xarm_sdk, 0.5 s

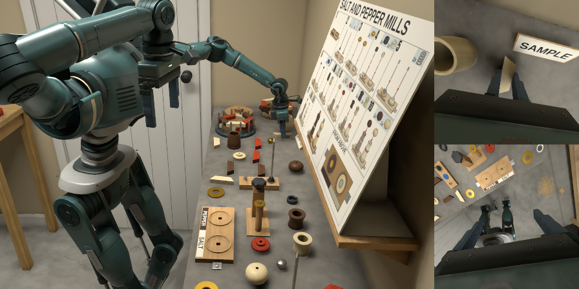R 300 -184 366, 0 0 -100, 0 -100 0, 110. L 490 530 17, 14 4 -99, 27 -96 0, 23. Base. Camera 646 -853 662, -28 85 -45, 95 31 0
right.set_servo_cartesian([300.3, -184.4, 366.4, -180.0, 0.0, 0.0])
right.set_gripper_position(850)
left.set_servo_cartesian([490.3, 529.8, 17.3, -179.8, -8.5, 15.4])
left.set_gripper_position(176)
base.move(0.0, 0.0, 0.0)

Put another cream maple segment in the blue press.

left.set_servo_cartesian([489.4, 530.8, 57.6, -179.8, -8.5, 15.4])
left.set_gripper_position(0)
base.move(0.1, -0.2, 0.0)
